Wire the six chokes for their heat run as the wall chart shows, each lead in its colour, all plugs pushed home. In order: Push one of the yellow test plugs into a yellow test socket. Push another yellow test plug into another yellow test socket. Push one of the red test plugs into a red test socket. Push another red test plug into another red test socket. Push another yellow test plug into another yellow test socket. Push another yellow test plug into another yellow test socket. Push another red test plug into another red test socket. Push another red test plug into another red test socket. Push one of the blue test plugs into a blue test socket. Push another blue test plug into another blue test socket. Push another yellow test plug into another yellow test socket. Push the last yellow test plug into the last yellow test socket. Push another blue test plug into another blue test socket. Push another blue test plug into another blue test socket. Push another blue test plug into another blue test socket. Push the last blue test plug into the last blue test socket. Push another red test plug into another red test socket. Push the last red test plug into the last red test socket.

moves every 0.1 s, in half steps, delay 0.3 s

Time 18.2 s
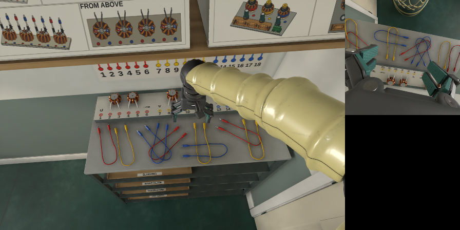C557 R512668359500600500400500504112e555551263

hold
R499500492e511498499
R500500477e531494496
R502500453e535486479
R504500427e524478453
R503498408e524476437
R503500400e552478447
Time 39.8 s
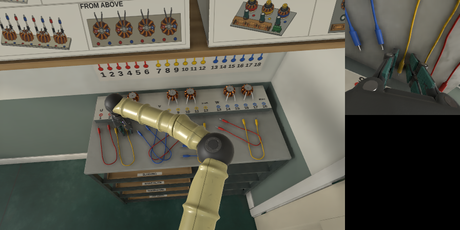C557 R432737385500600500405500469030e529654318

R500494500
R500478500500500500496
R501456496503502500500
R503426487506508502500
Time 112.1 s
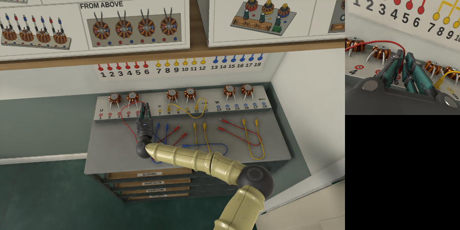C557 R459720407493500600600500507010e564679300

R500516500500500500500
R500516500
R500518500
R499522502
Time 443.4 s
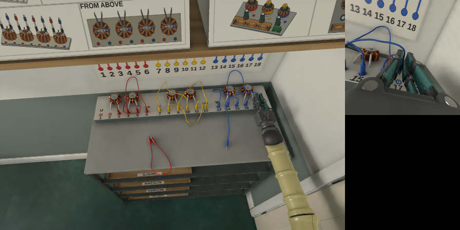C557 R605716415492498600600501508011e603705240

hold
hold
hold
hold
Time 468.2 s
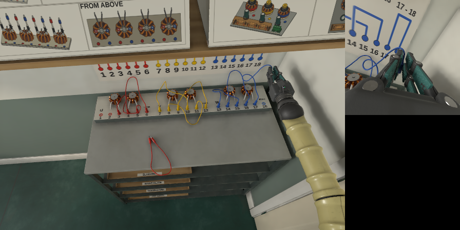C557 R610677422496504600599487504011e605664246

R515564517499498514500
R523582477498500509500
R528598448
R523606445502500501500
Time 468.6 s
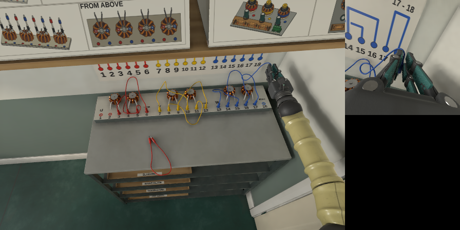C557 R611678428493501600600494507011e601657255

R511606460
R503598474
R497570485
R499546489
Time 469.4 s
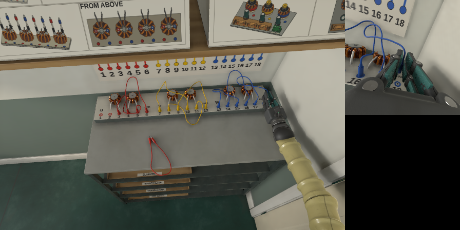C557 R617717418493501600600500507011e604674249

hold
hold
hold
hold
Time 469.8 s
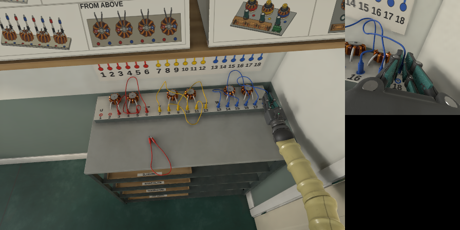C557 R617718417493501600600500507011e604674249

hold
R498500499
R501502498
R505506497
R505506497
R504506495
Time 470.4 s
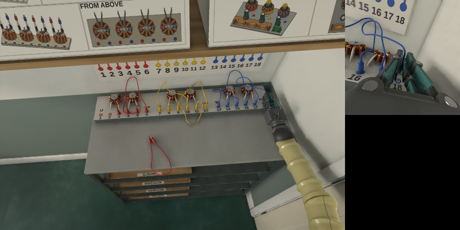C557 R617718417493501600600500507011e604674249

R500506497
R498508499
R497510500
R497512500
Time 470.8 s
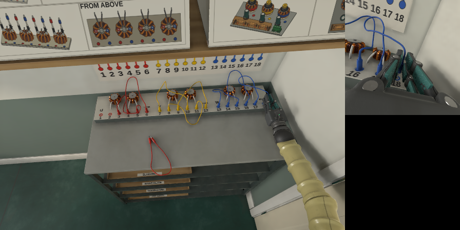C557 R619720416493501600600500507011e604675249

R498510499
R498510499
R498512499
R498514499
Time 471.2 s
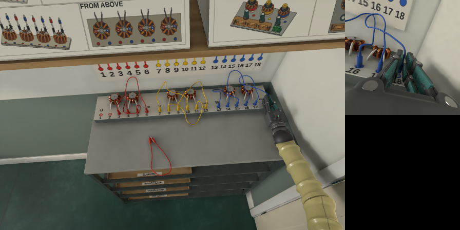C557 R619722416493500600600500507011e604676250

R498514499
R498518499
R498520499
R498522499
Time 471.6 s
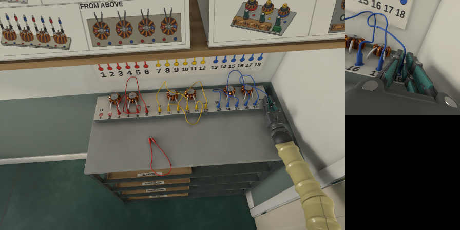C557 R619723416493500600600500507011e604677250

hold
hold
R497510500
R497508500
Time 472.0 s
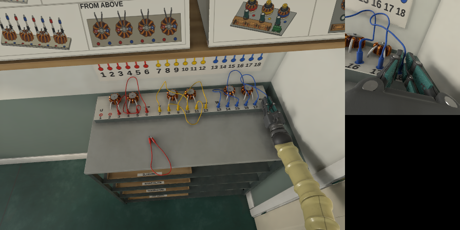C557 R619725416493499600600500507011e603678251

hold
R498506499
hold
hold
R500500500500500500500
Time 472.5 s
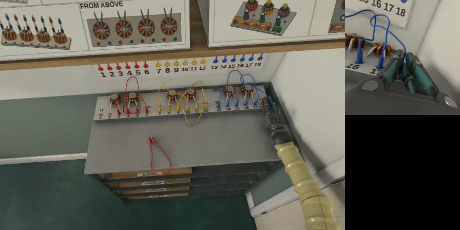C557 R619725416493500600600500507011e603678251

hold
hold
hold
R498498499
hold
hold
hold
R498498499500500500539
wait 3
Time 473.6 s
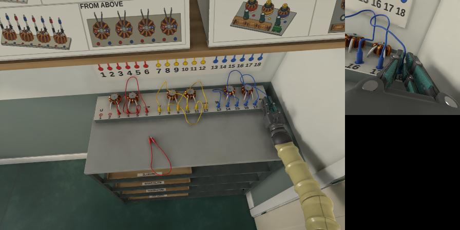C557 R619725416493500600600500507011e603677251

hold
hold
hold
R498498486498500499500
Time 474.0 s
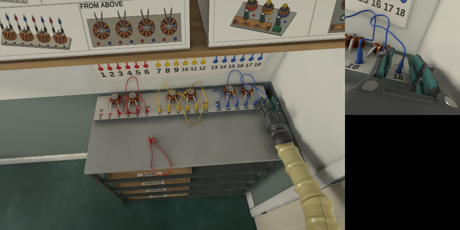C557 R619725416493500600600500507050e603677250

R500496464497500500500
R503482431
R503470403
R501464389
R493462390
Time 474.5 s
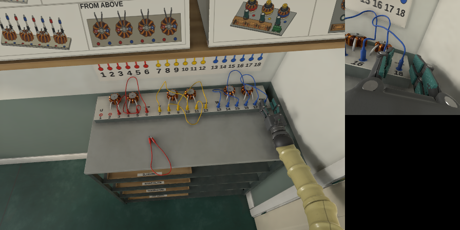C557 R619724411493501600600500507050e605677247

R463474412496498499500
R432486438488496499500
R425492466486494499500
R435494482483492499500
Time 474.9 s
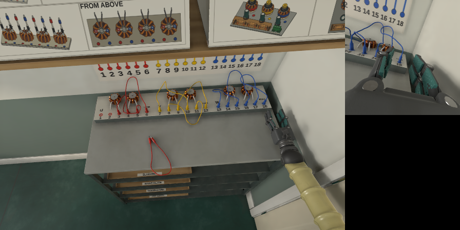C557 R619717388494501600600500506050e613673223

R442498490481492498500
R445498489481494498500
R449498488483492499500
R455498490485490496500
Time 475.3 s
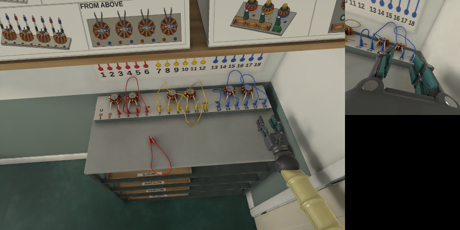C557 R607716382491511599600501509050e615672211

R463502491485490493500
R465500493486490492500
R465498493486490492500
R464498494486488492500
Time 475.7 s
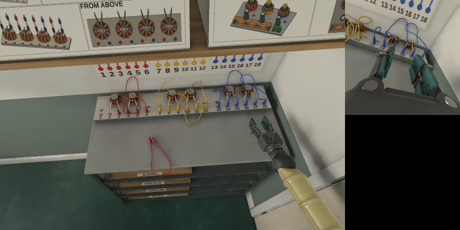C557 R596716379485524596599499515050e615668210

R449500493484480485500e498490509
R436506488479472475500e499492512
R430500488480464467500e498490516
R433502488484462465500e497488520
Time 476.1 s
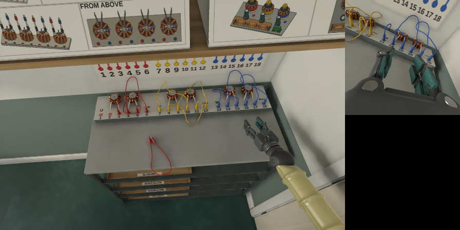C557 R589717377479535591597495524050e614661211

R435500489489460466500e496488525
R435502489489458466500e495486529
R435502489490456467500
R436500490492456468500
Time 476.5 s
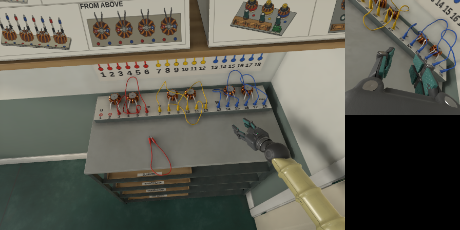C557 R574717375468552579584477549050e614659214

R435502489492456471500
R433502491494454472500
R432502489494454472500
R432504489495454471500
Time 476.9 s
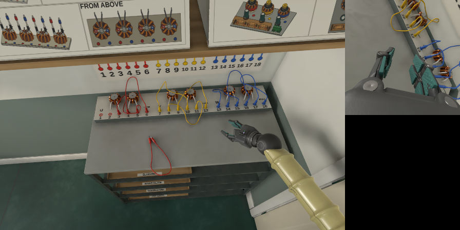C557 R561718372459566563556463574050e612656221

R432502489495454471500
R432502489494454472500
R433502491494454472500
R433502491495454473500
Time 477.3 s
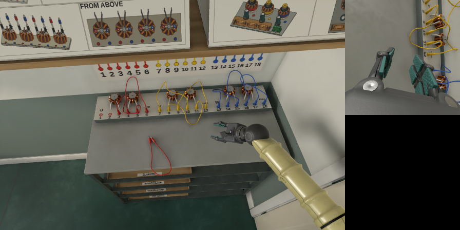C557 R547719370456577546519458589050e610653230

R433502491494454475500
R436504490493454474500
R438504492493452474500
R438504492491452475500
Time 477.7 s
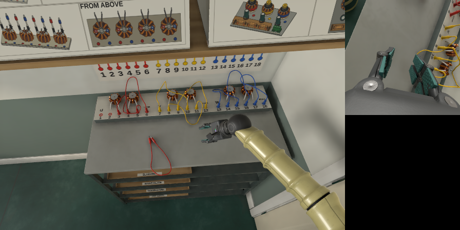C557 R532720368460587529480461590050e605647243

R439502490492452478500
R439504490493450479500
R441504491496450479500
R439504493498450480500
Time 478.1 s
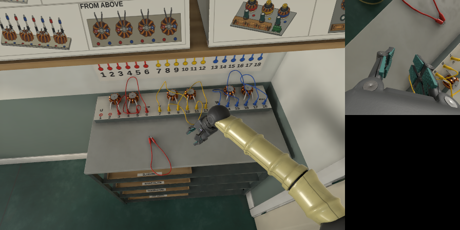C557 R519721366470595511443473577050e597641257

R439504493501450483500
R441504491502450484500
R442504493504448485500
R442504493506448487500
